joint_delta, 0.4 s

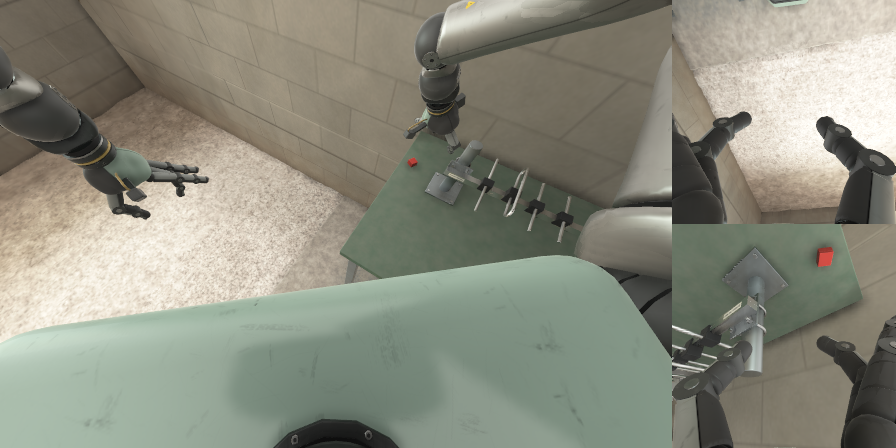R joints 120 31 -141 100 -73 -2 135, 576 -385 223, 15 -47 -87, 96 27 2, 65, tips 0 -42 145, 23 98 133, 0 41 147, -23 98 133. L joints 129 64 -126 122 -81 14 88, 435 348 266, 0 -1 -100, -57 82 -1, 65, tips 0 42 145, 23 -103 129, 0 -41 147, -23 -100 132. Torso joints 847. Base. Camera 117 -8 702, 43 -6 -90, -14 -99 0

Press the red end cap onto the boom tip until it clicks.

R340474570321519445421501t500499500i500505495m500500500r500505495 L501501500500499501500501t500501500i500500500m500500500r500497497 B500500500
